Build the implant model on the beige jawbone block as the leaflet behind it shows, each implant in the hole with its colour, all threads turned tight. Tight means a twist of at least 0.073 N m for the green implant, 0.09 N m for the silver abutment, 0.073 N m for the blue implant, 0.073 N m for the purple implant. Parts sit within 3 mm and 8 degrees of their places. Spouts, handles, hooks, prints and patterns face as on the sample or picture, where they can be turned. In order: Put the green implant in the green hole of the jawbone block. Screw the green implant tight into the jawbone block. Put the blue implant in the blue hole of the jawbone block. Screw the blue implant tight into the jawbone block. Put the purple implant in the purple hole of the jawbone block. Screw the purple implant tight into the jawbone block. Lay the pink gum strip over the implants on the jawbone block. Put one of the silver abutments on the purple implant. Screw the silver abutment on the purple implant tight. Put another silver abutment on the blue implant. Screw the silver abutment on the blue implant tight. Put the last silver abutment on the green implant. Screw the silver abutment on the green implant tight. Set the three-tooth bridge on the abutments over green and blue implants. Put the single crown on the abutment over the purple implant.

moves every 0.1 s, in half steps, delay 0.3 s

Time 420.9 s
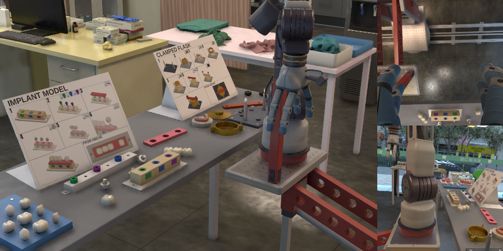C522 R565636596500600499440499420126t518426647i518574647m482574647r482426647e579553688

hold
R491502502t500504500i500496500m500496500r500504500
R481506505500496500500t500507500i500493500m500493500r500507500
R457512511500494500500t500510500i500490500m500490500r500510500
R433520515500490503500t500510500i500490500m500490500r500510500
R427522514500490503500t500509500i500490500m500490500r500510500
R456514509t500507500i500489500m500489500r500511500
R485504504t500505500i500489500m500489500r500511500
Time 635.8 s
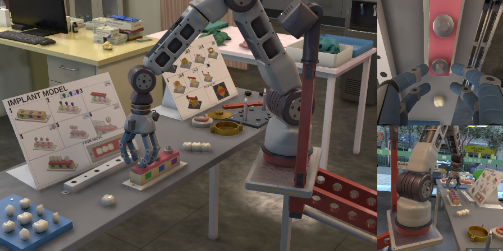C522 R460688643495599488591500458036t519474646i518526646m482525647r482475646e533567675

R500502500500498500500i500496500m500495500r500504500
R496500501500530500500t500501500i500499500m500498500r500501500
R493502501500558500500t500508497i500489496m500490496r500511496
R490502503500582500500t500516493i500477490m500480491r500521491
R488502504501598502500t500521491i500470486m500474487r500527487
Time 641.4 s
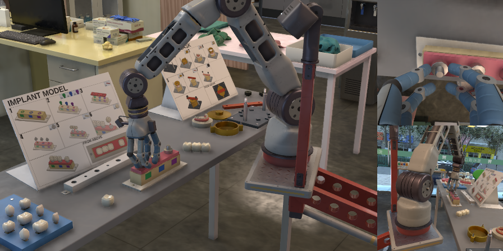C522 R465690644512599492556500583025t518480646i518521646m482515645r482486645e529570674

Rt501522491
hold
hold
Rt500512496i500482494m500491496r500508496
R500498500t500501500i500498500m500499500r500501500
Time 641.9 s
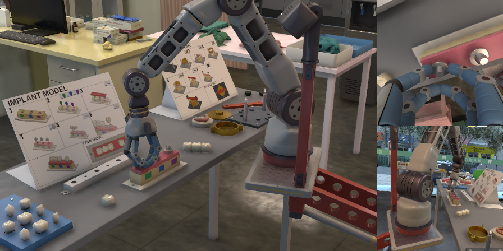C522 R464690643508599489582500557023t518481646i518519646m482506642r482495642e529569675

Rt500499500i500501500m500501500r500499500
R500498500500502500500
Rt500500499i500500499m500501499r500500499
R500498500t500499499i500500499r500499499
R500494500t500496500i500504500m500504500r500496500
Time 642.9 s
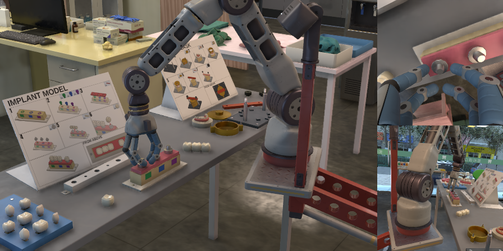C522 R464688643508599489582500557036t518474647i518526646m482514644r482487644e530568675

R514478527498452507500t500497500i500502500m500506501r500494501
R522488541495428509500
R529500553495408509500
R532506559496396511500m500501500r500499500
R533508561496390511500
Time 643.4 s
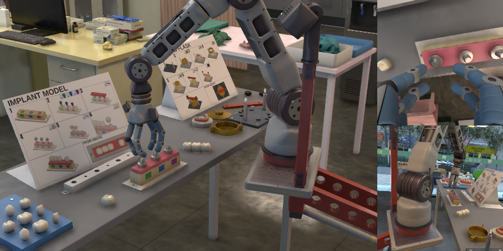C522 R467680647507599490565503576042t518471647i518529646m482527646r482473646e536565677

R533508561496390511500
R534508562496390511500
R536508561496390511500
R534508559497388510500
R533508561499388508500
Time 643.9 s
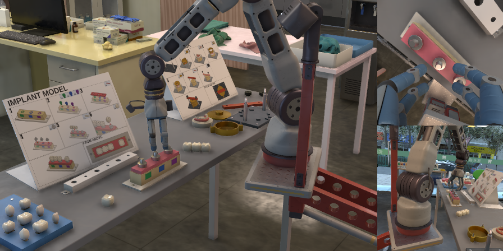C522 R475682663506600492477509597042t518471647i518529646m482528646r482472646e543561684

R533508561498390507500
R534508562498390507500
R533508561498388507500
R533508561499388506500
R533508561501390504500
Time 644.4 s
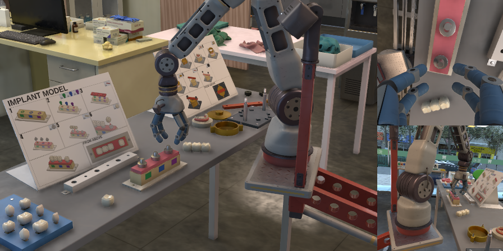C522 R484684679504600495406505533042t518471647i518529646m482528646r482472646e551558689

R534508562501390504500
R534508562501388504500
R532508559501390504500
R529514553501398504500
R527522547502412503500
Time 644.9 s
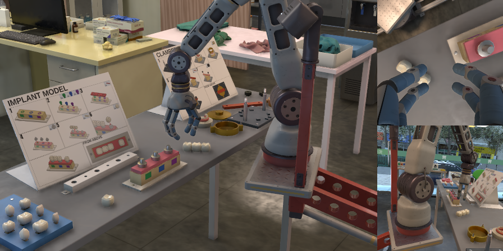C522 R493686695502600498421500438042t518471647i518529646m482528646r482472646e557556694

R520532535503436500500
R512538521503460500500
R505536509500482500500
R502526503500494500500
R500514500
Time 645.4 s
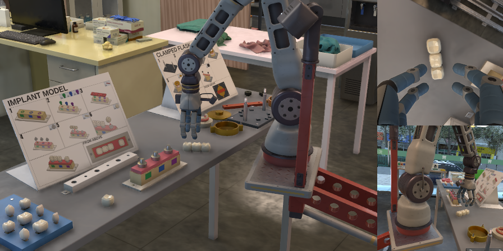C522 R500692707500600500485500401042t518471647i518529646m482528646r482472646e560555697

hold
hold
hold
R501504502
R502508503
R502516503
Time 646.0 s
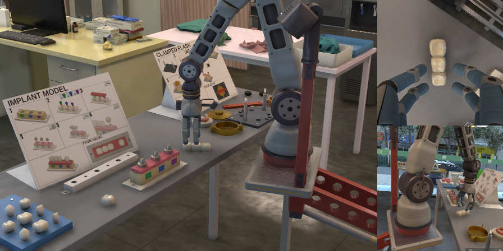C522 R500696708500600500491500400042t518471647i518529646m482528646r482472646e555557698

R502520503
R501524502
R501526502t500502500i500499500m500499500r500501500
R500522500t500505500i500495500m500495500r500505500
R498512501i500492500
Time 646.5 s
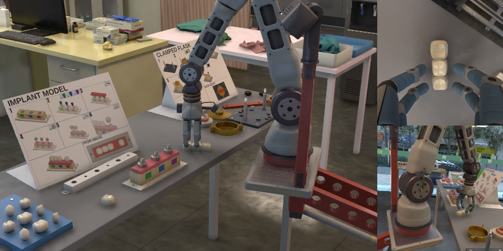C522 R501700708500600500490500400042t518471647i518529646m482528646r482472646e552557699

R500506500t500505500i500496500m500495500
R500502500t500505500i500496500m500495500r500504500
Rt500505500i500496500m500495500r500504500
Rr500504500
Rt500506498i500491497m500490497r500509497
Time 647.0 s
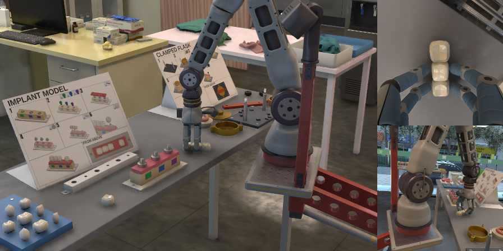C522 R501704708500600500490500400030t518477647i518523646m482524646r482476646e547559700

R500498500t500514494i500481492m500479491r500520492
R500490500t500519492i500473488m500472487r500528488
R500478500t500518492r500527488
R500460500t500518492m500473488r500527488
R500444500
R499430498
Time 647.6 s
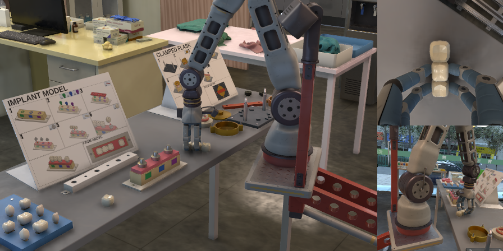C522 R501703708500600500490500400023t518481646i518519645m482520646r482479646e548559700

R495426494500498500500
R485434478500490500500
R475450461500480500500
R461470439500468500500
R451484419500458500500
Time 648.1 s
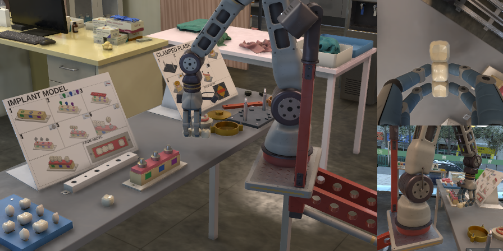C522 R501688708500600500491500400022t519481646i518519645m482520646r482479646e562555697

R444492407499454498500
R441496404499452498500
R440496402500450500500
R440496402498450501500
R438496403498450501500
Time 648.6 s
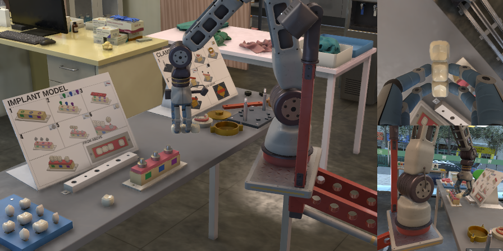C522 R490680691500600501521501402022t519481646i518519645m482520646r482479646e561555693

R440496405497452500500
R442498408499454498500
R448500416500458500500
R459506433498466501500
R471510454498476501500
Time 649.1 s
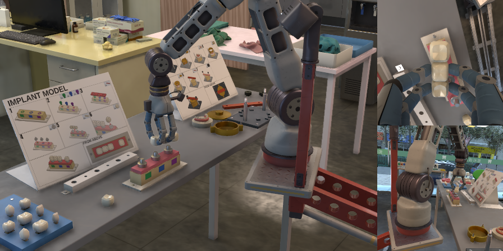C522 R474680665500600501561500421022t519481646i518519645m482520646r482480646e547559684

R484512477
R495508491500496500500
R500504500
R500502500498500501500
hold
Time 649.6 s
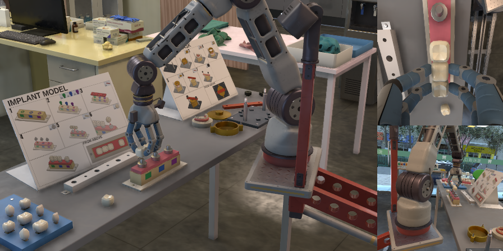C522 R464682650500600501580500440022t519481646i518519645m482520646r482480646e537565676

R500498500
Rt500520491i500473487m500471486r500529486
R502500499502500499500t500521490i500471486m500469485r500531485
R502502499503498498500
R502506499504498499500i500470486
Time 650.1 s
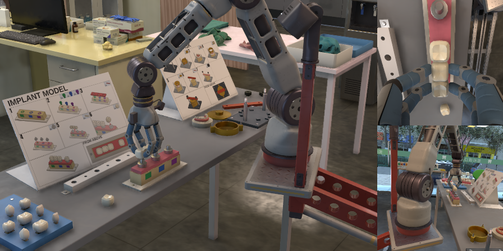C522 R464682650500600500580500440022t519481646i518519645m482520646r482480646e537565676

R503508500504498499500t500522490i500469485m500468485r500532485
R503510500m500467484r500532484
R500514500
R500518500
R500518500
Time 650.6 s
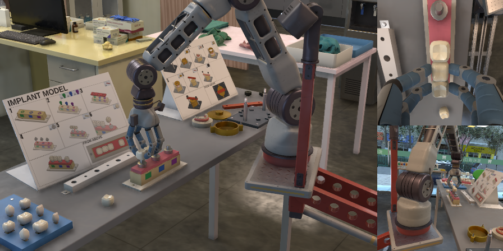C522 R465684650501600503581501441022t519482646i518519645m482520646r482480645e536565675

R500518500t499521490m500468484r500531485
R500516500
hold
Rt500522489i500468484r500532484
Rt500523489m500466483r500533484
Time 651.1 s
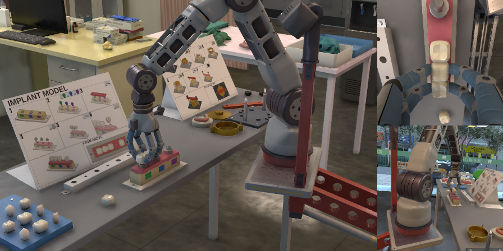C522 R465687650501600503581501441022t519482645i518519645m482520646r482480645e534566675

Ri500467483r500534483
Rt500524488i500466482m500465481r500535482
R501508502
hold
R500510500m501464481
Ri501465482
Rt499525488i501465481r501536481
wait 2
Rt500513495i500481493m500480493r500520493
Rt501500500i500499500m500499500r500501500
Rt500499500i500500501m500500501r500499500
Ri500501500m500501500
R501508502t500499500
Rr500499500
R501500502t500495500i500504500m500504500r500496500
R500492500t500492501i500507501m500507501r500493501
R500480500i500508501m500507501r500493501
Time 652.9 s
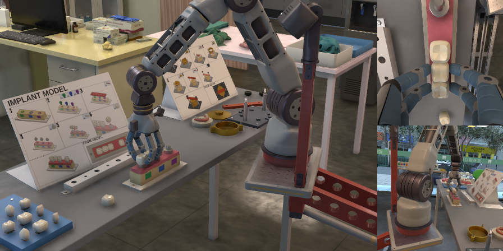C522 R465688650501600503581501441026t519480645i518522645m482522646r482478645e534567674

R500470497i500504501m500504501r500496501
R497466492500498500500m500501500
R489470483498496501500t499499500i500501500m500501500
R477484465496492501500
R466502445493488501500
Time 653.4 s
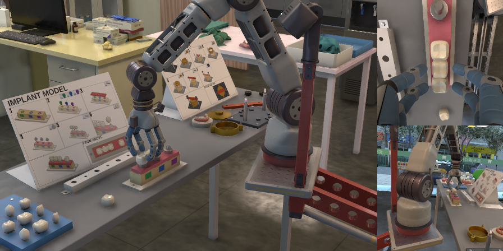C522 R465683650501600503581501441041t519472646i518529646m482529647r482471646e535566675

R454518426491486502500
R447526414490484503500
R442532408491482505500
R442532408489480506500
R445532411489480506500
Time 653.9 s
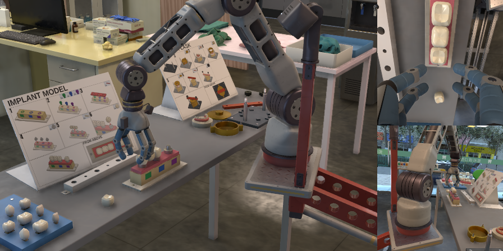C522 R456682636500600498586499449043t518471646i518529646m482529647r482471646e531569671

R448532419489482506500
R458534434491486505500
R470532452492490503500
R483526472
R493518488
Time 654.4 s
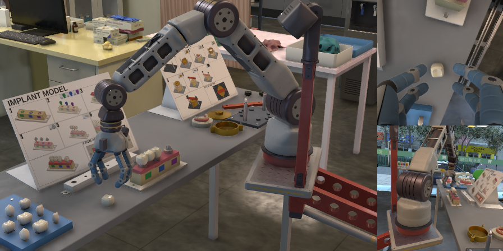C522 R442691614497599490593499464043t518471646i518529646m482529647r482471646e518581659

R498508497
hold
hold
R501504502
R500508500
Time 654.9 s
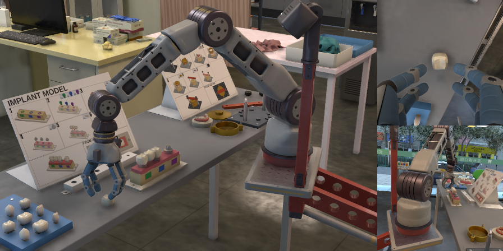C522 R438696608496599487594500467043t518471646i518529646m482529647r482471646e514587655

R500516500
R500522500
R500526500
R500526500t500501500i500499500m500498500r500501500
R500520500t500505500i500495500m500494500r500505500
R500512500t500508500i500492500m500491500r500508500
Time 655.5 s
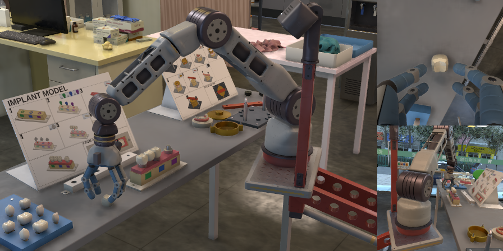C522 R438699608496599487594500467043t518471646i518529646m482529647r482471646e513589655

R500506500t500510500i500489500m500489500r500511500
Rt500502499i500497499m500496499r500503499
Rt500507497i500488496m500488495r500511496
Rt500515494i500477491m500480491r500520491
Rt500520492i500472488m500475488r500525489
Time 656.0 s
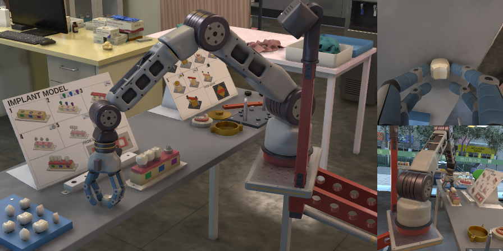C522 R438703608496599487594500467030t518478646i518523647m482522647r482478647e511590654

R500498500m500482492r500518492
R500490500t500521492i500472488m500487495r500513495
R500478500
R500458500
R499442498i500471488m500487493
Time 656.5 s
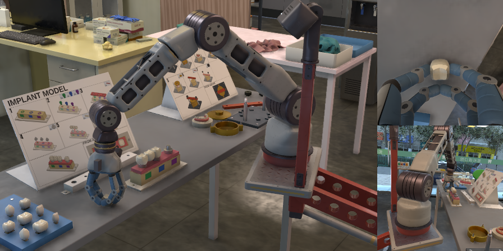C522 R438703608496599487594500467025t518479646i518521646m482505640r482494640e511590654

R499426498
R501422502
R505424509500506500500
R509434518502514499500
R519452536503532498500
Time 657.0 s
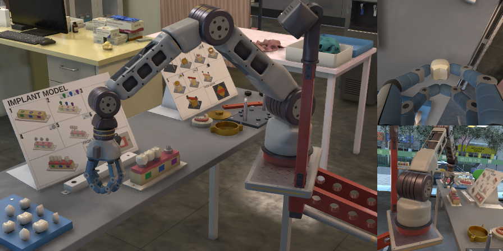C522 R438692608496599487594500467025t518480646i518521646m482505641r482494642e515586656

R529468556503548498500
R541486577505564496500
R548496589505574496500
R550500595505578496500
R552500597503578498500
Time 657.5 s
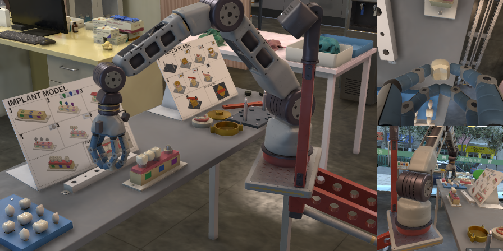C522 R442677616494599489585499448025t518480646i518521646m482505641r482494642e523577662

R554500597504580499500
R557500598504580499500
R560500598504580502500
R560500598502580503500
R560498598504578505500
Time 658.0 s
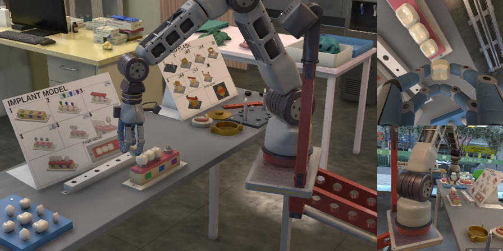C522 R456676640492600497532500405025t518480646i518521646m482505641r482494642e536566674

R559502594502574506500
R552506579501564504500
R540512560501550504500
R523520535501530502500
R514522517501514502500
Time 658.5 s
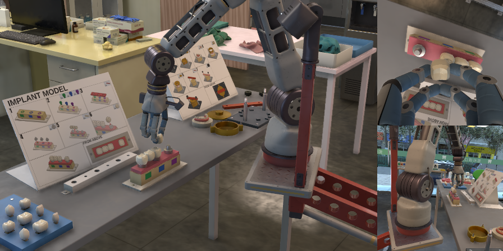C522 R471676666489599505463501407025t518480646i518521646m482505641r482494642e552558684

R503520508502506499500
R501512502
R499508498
hold
R500500500
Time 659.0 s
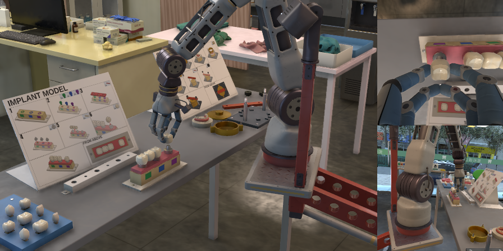C522 R478681675489599508440500420025t518480646i518521646m482505641r482494642e555557687

hold
Rt501523490i500466484m500483490r500517490
R500502500t501525488i500463481m500480488r500520488
R503504500t500526488
R504506499r500520488
R503506498498502501500m500480488
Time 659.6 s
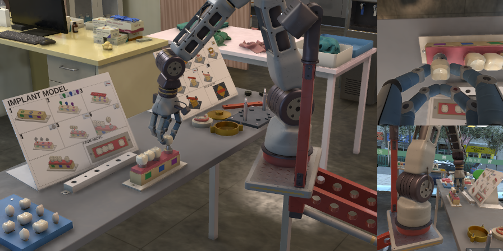C522 R478682675489599509440500420025t518480646i518521646m482505641r482494641e554557686

R502510499
R500514500500500500500
R500520500
R500520500
R500518500
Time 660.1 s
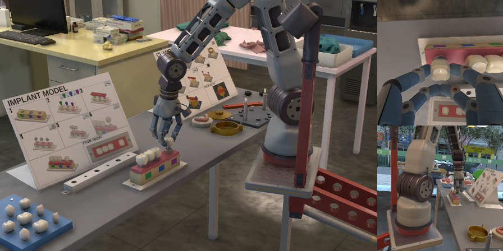C522 R478684675489599508440500420024t518481646i518521646m482504641r482494641e553557686

R500514500
R500510500
hold
hold
Rt500514495i500480493m500489495r500511495
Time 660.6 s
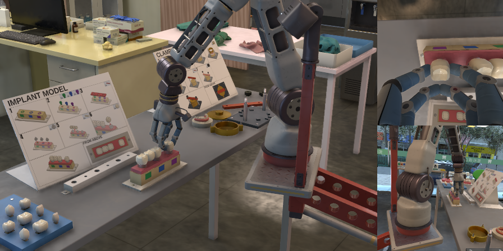C522 R478687674489599508440500420024t518481646i518520645m482504641r482494641e550558685

R500504500t501500500i500499500m500499500r500501500
Rt500499500i500500501m500501500r500499500
R500504500i500501500
Rt499500500m500500499r500500499
Rt500499500m500501500r500499500
Rt500495500i500504500m500505501r500495501
R500500500t500490500i500510500m500516503r500484503
R500492500i500510501m500519504r500483504
R500482500t500496500i500506500m500517503r500485503
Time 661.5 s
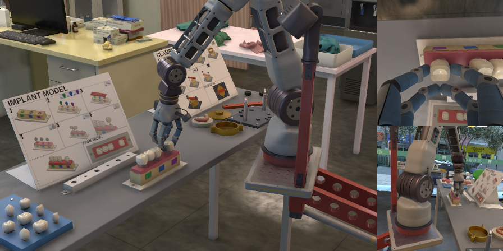C522 R478687674489599508440500420029t518478646i518523646m482507642r482492642e550558685

R503466500i500500501m500510502r500491502
R508452504t501502501i500498500m500505501r500495501
R521438507m500503501
R532430508
R543428509r500499500
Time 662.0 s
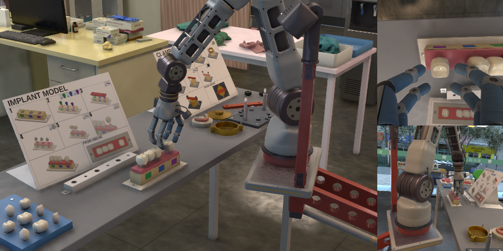C522 R478684674489599508440500420047t518469646i518532646m482526646r482474646e553557686

R546436510
R539452507
R525470506
R512486503
hold
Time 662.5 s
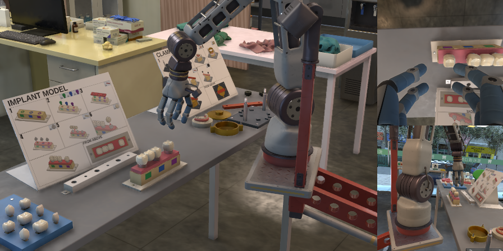C522 R487666676488599508440499420043t519471647i518530646m482529647r482471646e572553691

hold
hold
hold
hold
hold
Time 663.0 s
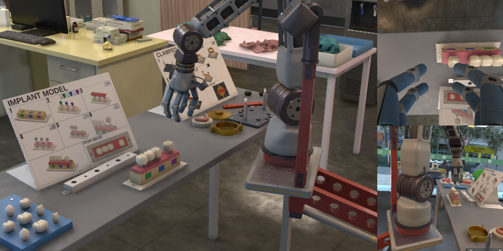C522 R491662677489599508440500420043t519471647i518530646m482529647r482471646e577553692

hold
hold
hold
hold
hold
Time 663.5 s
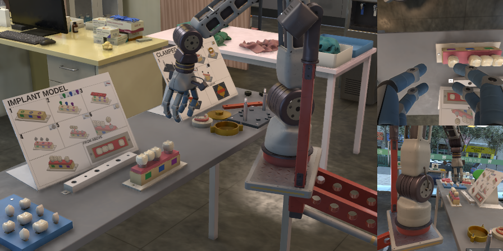C522 R491662677489599508440500420043t519471647i518530646m482529647r482471646e577553692

done
